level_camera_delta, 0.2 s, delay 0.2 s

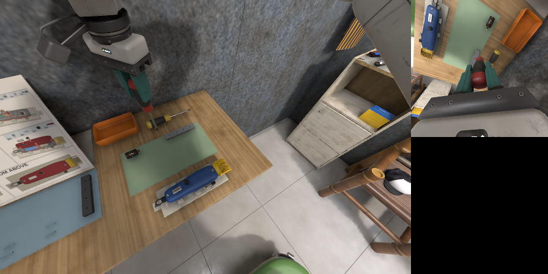R -161 212 284, -4 100 6, -92 -6 38, 29. Base. Head -28 54. Camera 1304, 0 81 58, 100 0 0

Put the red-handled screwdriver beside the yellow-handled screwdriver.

R487500611503554508490 B500500500
